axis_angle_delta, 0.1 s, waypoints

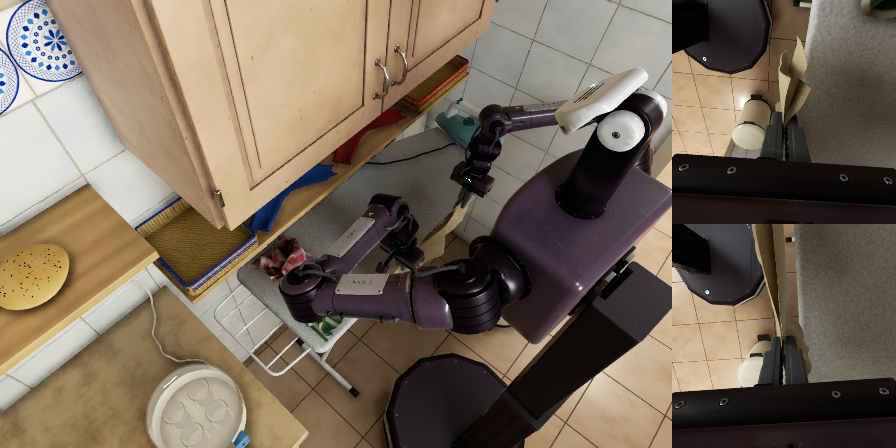R 381 -227 1022, -3 17 -98, 99 15 0, 3. L 339 62 1022, 3 -17 -99, 99 15 0, 3. Base. Camera -73 606 2140, 46 -36 -81, -63 -78 -2

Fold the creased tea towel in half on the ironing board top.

right position: 0.0 0.0 -0.5; gripper: 0.1
left position: 0.0 0.0 -0.5; gripper: 0.4
